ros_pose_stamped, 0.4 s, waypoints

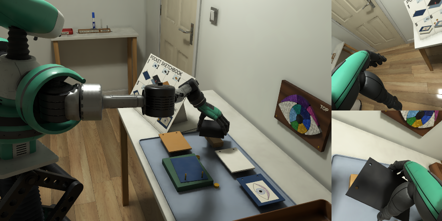R 677 -325 91, 4 0 -100, 55 -83 2, 96, tips 4 -8 122, 23 105 122, 4 105 122, -15 105 119, -29 104 101. L 383 457 387, 0 0 -100, -100 0 0, 96, tips 15 12 123, 21 -106 124, 4 -106 125, -13 -107 122, -28 -104 102. Base. Camera -329 -978 771, 66 60 -45, 69 -72 3
right_pose: {position: {x: 0.6768, y: -0.3253, z: 0.0911}, orientation: {x: 0.957, y: 0.289, z: 0.022, w: 0.006}}
right_gripper: {position: 0.0960}
right_thumb: {thumb_x: 0.0036, thumb_y: -0.0076, thumb_z: 0.1224}
right_index: {index_x: 0.0227, index_y: 0.1055, index_z: 0.1224}
right_middle: {middle_x: 0.0037, middle_y: 0.1052, middle_z: 0.1222}
right_ring: {ring_x: -0.0150, ring_y: 0.1054, ring_z: 0.1185}
right_little: {little_x: -0.0291, little_y: 0.1042, little_z: 0.1013}
left_pose: {position: {x: 0.3834, y: 0.4571, z: 0.3866}, orientation: {x: -0.707, y: 0.707, z: -0.001, w: 0.000}}
left_gripper: {position: 0.0960}
left_thumb: {thumb_x: 0.0150, thumb_y: 0.0120, thumb_z: 0.1231}
left_index: {index_x: 0.0211, index_y: -0.1057, index_z: 0.1242}
left_middle: {middle_x: 0.0040, middle_y: -0.1062, middle_z: 0.1253}
left_ring: {ring_x: -0.0126, ring_y: -0.1069, ring_z: 0.1215}
left_little: {little_x: -0.0281, little_y: -0.1044, little_z: 0.1022}
base: {forward: 0.0000, left: 0.0000, turn_left: 0.000}

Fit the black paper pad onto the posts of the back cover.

right_pose: {position: {x: 0.6180, y: -0.3390, z: 0.0913}, orientation: {x: 0.994, y: -0.111, z: 0.013, w: 0.014}}
right_gripper: {position: 0.0828}
right_thumb: {thumb_x: 0.0038, thumb_y: 0.0047, thumb_z: 0.1245}
right_index: {index_x: 0.0219, index_y: 0.0993, index_z: 0.1235}
right_middle: {middle_x: 0.0040, middle_y: 0.1039, middle_z: 0.1223}
right_ring: {ring_x: -0.0139, ring_y: 0.1000, ring_z: 0.1196}
right_little: {little_x: -0.0291, little_y: 0.1040, little_z: 0.1014}
left_pose: {position: {x: 0.3833, y: 0.4572, z: 0.3866}, orientation: {x: -0.707, y: 0.707, z: -0.001, w: 0.000}}
base: {forward: -0.0001, left: -0.0001, turn_left: 0.000}
